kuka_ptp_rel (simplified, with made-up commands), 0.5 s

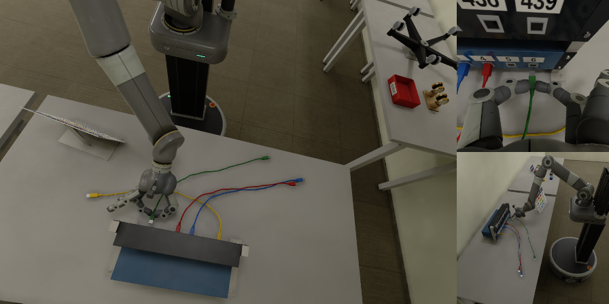R joints 20 57 30 114 41 -47 62, 727 29 60, 73 -7 -68, -9 -100 0, 6, tips 0 -17 158, 30 125 157, 0 13 160, -30 122 160. Torso joints 768. Base. Camera 801 163 820, -42 12 -90, -11 98 18

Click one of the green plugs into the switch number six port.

PTP_REL {A1 -0.40, A2 0.22, A3 -0.30, A4 -0.90, A5 0.34, A6 0.48, A7 -0.52}
GRIP(0.0)
